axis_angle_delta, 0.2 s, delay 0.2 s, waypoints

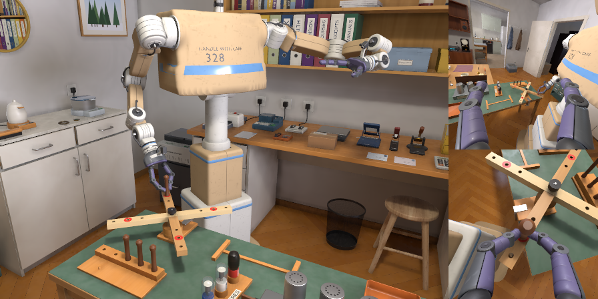R 127 -290 119, 61 12 -78, 24 -97 4, 9, tips 0 -12 146, 0 14 146. L 374 294 556, 2 -100 -7, -97 -3 22, 126, tips 0 75 146, 0 -74 147. Base. Camera 1204 -711 666, -80 50 -33, 53 85 1

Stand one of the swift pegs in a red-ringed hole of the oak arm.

right position: -0.1 0.0 0.0; gripper: 3.3; thumb: 0.0 -1.3 0.0; index: 0.0 1.1 0.0
left position: 0.1 0.1 0.0; rotation: 0.75 -0.66 0.04 0.1
base: -0.1 0.0 0.0
